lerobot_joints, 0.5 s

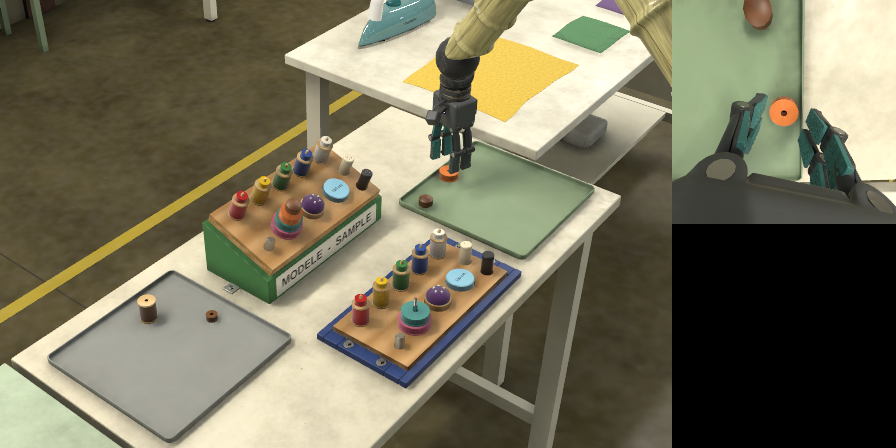R joints 141 35 -37 95 2 -35 -89, 544 -774 56, -1 0 -100, 62 -79 -1, 53. Torso joints 658. Base. Camera 578 1019 1204, 9 -80 -60, -99 -11 0
{"j1.pos": 141.4, "j2.pos": 34.9, "j3.pos": -37.2, "j4.pos": 94.8, "j5.pos": 2.0, "j6.pos": -35.4, "j7.pos": -89.0, "grip.pos": 48, "t1.pos": 658.0, "forward.pos": 0.0, "left.pos": 0.0, "turn_left.pos": 0.0}

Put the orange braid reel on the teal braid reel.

{"j1.pos": 140.9, "j2.pos": 35.2, "j3.pos": -36.9, "j4.pos": 94.8, "j5.pos": 2.0, "j6.pos": -34.6, "j7.pos": -89.0, "grip.pos": 48, "t1.pos": 658.1, "forward.pos": -0.1, "left.pos": 0.0, "turn_left.pos": 0.0}
